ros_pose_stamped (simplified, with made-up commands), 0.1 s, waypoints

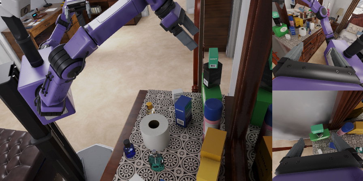R 630 -439 329, 50 -36 -79, -59 -81 0, 94. L 314 60 354, -20 -91 -35, -98 21 2, 94. Camera 276 -986 669, 17 75 -64, 92 -35 -18
right_pose: {position: {x: 0.6297, y: -0.4392, z: 0.3294}, orientation: {x: 0.899, y: -0.291, z: 0.311, w: 0.101}}
right_gripper: {position: 0.0938}
left_pose: {position: {x: 0.3137, y: 0.0599, z: 0.3539}, orientation: {x: 0.522, y: -0.636, z: 0.352, w: 0.447}}
left_gripper: {position: 0.0940}

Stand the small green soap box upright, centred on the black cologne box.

right_pose: {position: {x: 0.6281, y: -0.4381, z: 0.3316}, orientation: {x: 0.897, y: -0.296, z: 0.311, w: 0.100}}
left_pose: {position: {x: 0.3136, y: 0.0598, z: 0.3540}, orientation: {x: 0.522, y: -0.636, z: 0.352, w: 0.447}}
